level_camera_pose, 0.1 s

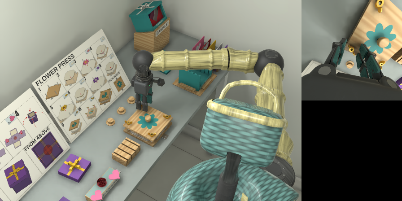R -29 1272 1215, 0 100 0, -36 0 -93, 40. Base. Camera 2143, 0 72 69, 100 0 0
R493818554500600500464500407040 B500500500

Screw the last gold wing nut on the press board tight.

R493818554500600500479500402040
